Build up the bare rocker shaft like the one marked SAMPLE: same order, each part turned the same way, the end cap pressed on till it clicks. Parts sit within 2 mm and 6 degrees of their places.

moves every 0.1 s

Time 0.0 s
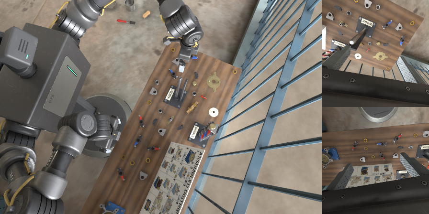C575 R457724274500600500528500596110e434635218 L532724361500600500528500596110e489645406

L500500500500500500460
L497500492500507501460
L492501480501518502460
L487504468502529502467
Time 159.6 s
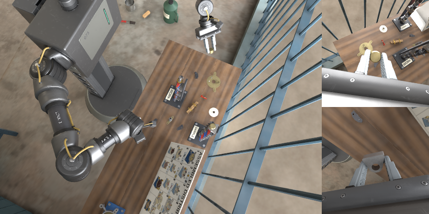C575 R477774287501600499546499411041e436683246 L569746386529574439409500458024e537679486

R510467560501521501500e542467529 L515441523492494496500
R514467558501521501500e542468534 L514445522492494497500
R520467555501521501500e540461540 L511456516494496497500
R526467553501521500500e537462544 L508469511496497498500
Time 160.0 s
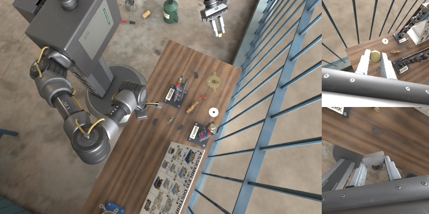C575 R484760311500600500516500401041e453668261 L575725395537566434413500451024e529674498

R532467550501521500500e533469545 L504484506
R537466549500521500500
R540466547500521500500
R541467546500520500500
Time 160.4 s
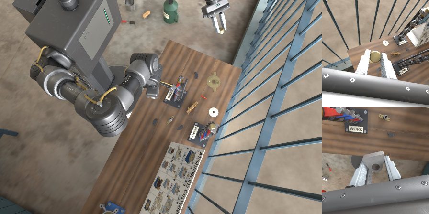C575 R499746332500600500485500401041e466657281 L575723396538565434413500450024e528673500

R541467545501520500500e519476552 L500500500
R538469542500518499500e513475552
R530475533500515499500e509483542
R520483523500511499500
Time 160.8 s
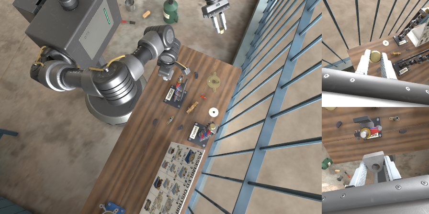C575 R514734348500600500461500408041e473648302 L575723396538565434413500450024e528673500

R511491510
R503497502
hold
hold
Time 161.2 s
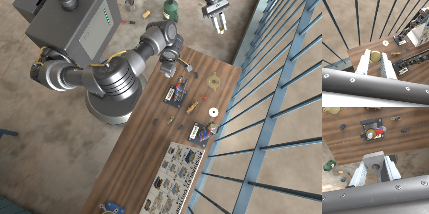C575 R516732350501600500459500409041e474647306 L575723396538565434413500450024e528673500

R514503493500501500504
R528506486500501501500
R531507484
R526506486
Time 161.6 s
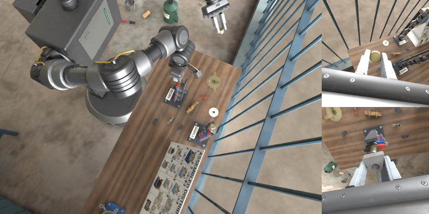C575 R526735345499600500458500409041e476650309 L576723396538565434413500450024e528673500

R514506492
R504507498
R499510500
R499513500
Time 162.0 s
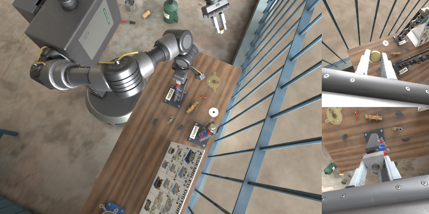C575 R529738344500600500458500409041e478653310 L575722396538565434413500450024e528673500

R500514500
R499515499
R499512499
R499510500
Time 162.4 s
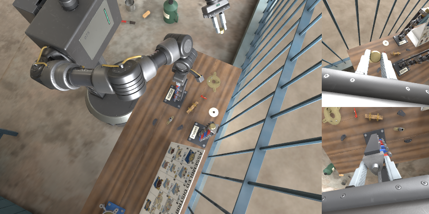C575 R529744344500600500458500409041e480656309 L575723396537565434413500450024e528673500

R499507500
hold
hold
R499500499500500500510
R499500499500500500508
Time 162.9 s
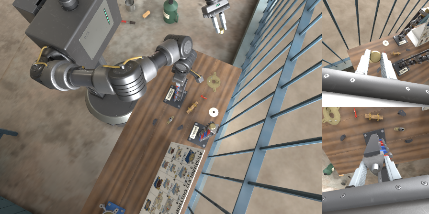C575 R529745344500600500458500409042e480658308 L575723396538565434413500450024e528673500

hold
hold
R499498501 L498500498
R492492504 L487501490502499501500
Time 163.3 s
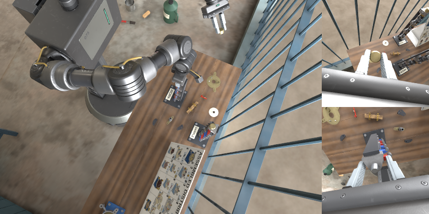C575 R528745344500600500458500409049e480657308 L575723395538565434413499450024e528673500

R483484507 L473504481505498502500
R478480505500499499500 L459505470508497504500
R478480498499498497500 L450506463510497505500
R481481480497494492500 L447507459510497506500e510462434
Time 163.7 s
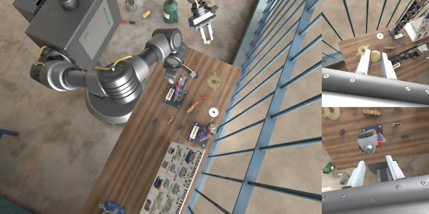C575 R519737345504600498460500408049e476651304 L557725382536575444415500447024e533664485

R485483462495489486500 L447508459510496506500
R486485450494486482500e460480452 L447508461510496506500
R486485444494484480500 L446508461510496507500
R485484441495484478500 L448508463510497507500
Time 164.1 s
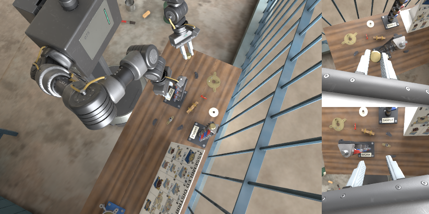C575 R514730323532595494481500402049e460644284 L534729365531585457419500442024e533650453

R485486441497484478500 L453507466509497506500e482480431
R485489441498484478500 L463505473507497505500
R486489441499484478500 L473504480505498504500
R486491444500485479500 L486502490
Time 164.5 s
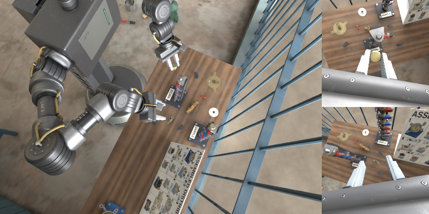C575 R508725297561579504505501400049e431653254 L520731354526591467421501439024e527644429

R487492450501486480500e413557454
R490495460501489484500e428548472
R493496472501492489500
R497497485501496494500
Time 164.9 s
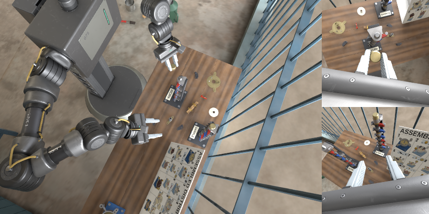C575 R504723282575565515519500402049e401673240 L520731354526590466421500439024e526644428

hold
hold
L500500500
L501500498500500500504
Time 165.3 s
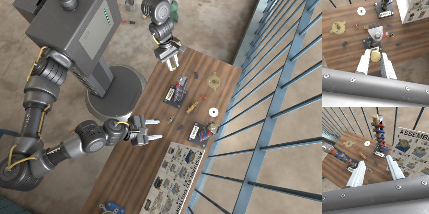C575 R504723281575564515520500402049e398675240 L520731354526590466421500439024e526644428

L509503488
L518505478
L520506476
L518506479
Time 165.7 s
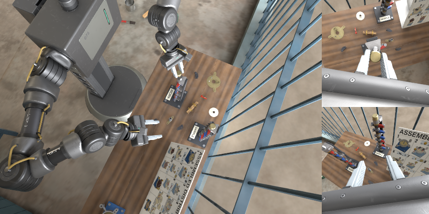C575 R504723281575564515520500402049e398675240 L527734346526591467421500439025e527648423

L510506488
L503506497
L499508501500500500500
L499508501
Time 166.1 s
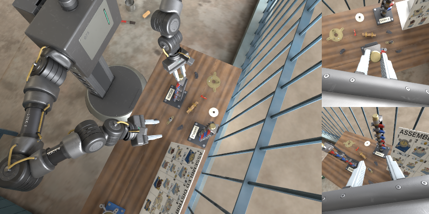C575 R504723282575564515520500402049e398675240 L529737344526591467421500439025e528651421

L500505500
L500502500
R500500500
hold
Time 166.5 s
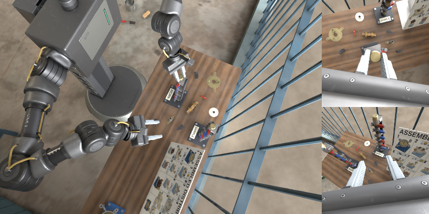C575 R504723281575564515520500402049e398675240 L529738344526591467421500439025e529652421

hold
hold
L500503500500500500490
L500505500
L500506500
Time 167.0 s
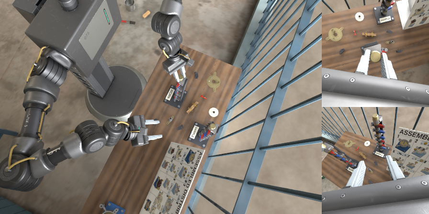C575 R504723281575564515520500402049e398675240 L529739344526591467421500439025e529652420

L500506501e501501499
L500509501e501502498
L500510501
L500510501
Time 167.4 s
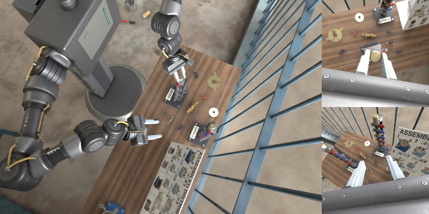C575 R504723282575564515520500402049e399675239 L529739344527590466421500439024e529652420

hold
L500507501
L500503501
L500500501
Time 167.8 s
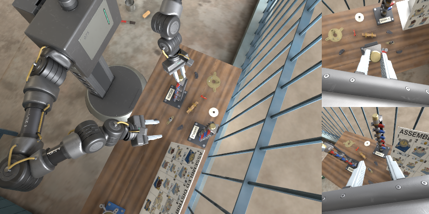C575 R504723281575564515520500402049e398675240 L529739344526590466421500439024e529652420

L500498501
hold
hold
L500499501
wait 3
L500500501
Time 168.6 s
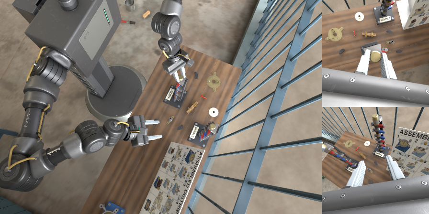C575 R504723281575564515520500402049e398675240 L529739344526591467421500439024e529652420

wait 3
L500500501500500500510
L500500501500500500508
hold
hold
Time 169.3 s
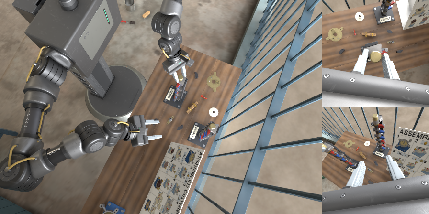C575 R504723281575564515520500402049e399675240 L529739344526591467421500439032e529652420

L498497502
L492488509
L486479518
L481475526
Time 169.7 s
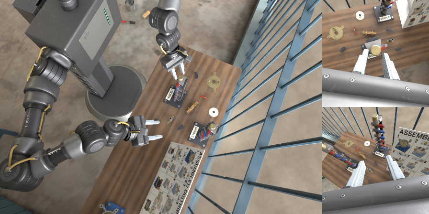C575 R504723281575564515520501402049e399675240 L526734347526591466421500439032e528648424

L477474532500500500514
L472472539
L470472542e484469533
L474477536
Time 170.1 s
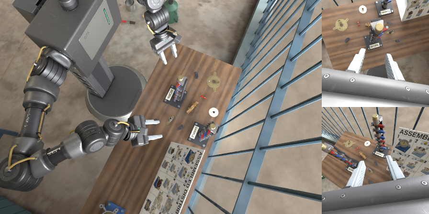C575 R504723281575564515520501402049e398675240 L514723363526590466421500439046e523637436

L481484526
L490492513
hold
hold
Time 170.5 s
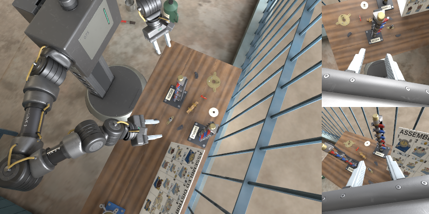C575 R504723281575564515520500402049e398675240 L509718370526590466421500439046e520632442

hold
hold
hold
hold
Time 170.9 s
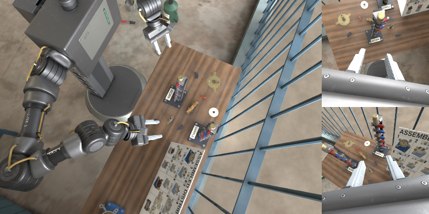C575 R504723281575564515520500402049e399675240 L509718370526591466421500439046e520632442

hold
hold
hold
hold
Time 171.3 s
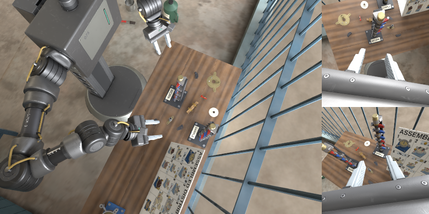C575 R504723281575564515520500402049e399675240 L509718370526591466421500439046e520632442

hold
hold
hold
hold
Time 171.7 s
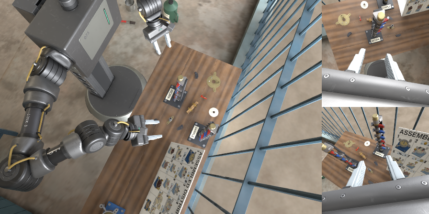C575 R504723281575564515520500402049e399675240 L509718370526591466421500439046e520632442

hold
hold
hold
hold
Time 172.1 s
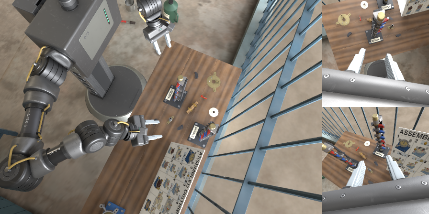C575 R504723281575564515520500402049e399675240 L509718370526591466421500439046e520632442

done
